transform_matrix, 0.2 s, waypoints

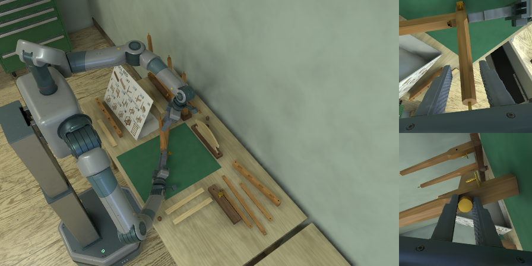R 449 -135 855, 60 80 0, -37 28 -88, 25. L 482 -117 1077, -36 26 -90, -61 -80 1, 48. Base. Camera 5 -1095 2448, 35 49 -80, 83 -56 2
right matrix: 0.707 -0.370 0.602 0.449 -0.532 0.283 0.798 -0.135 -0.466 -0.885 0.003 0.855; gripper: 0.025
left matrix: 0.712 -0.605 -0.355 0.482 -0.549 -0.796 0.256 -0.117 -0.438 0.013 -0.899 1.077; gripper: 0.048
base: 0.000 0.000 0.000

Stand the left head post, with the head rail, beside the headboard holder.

right matrix: 0.707 -0.370 0.603 0.449 -0.532 0.285 0.798 -0.135 -0.467 -0.884 0.005 0.855; gripper: 0.000
left matrix: 0.712 -0.605 -0.356 0.473 -0.550 -0.796 0.254 -0.112 -0.437 0.015 -0.899 1.056
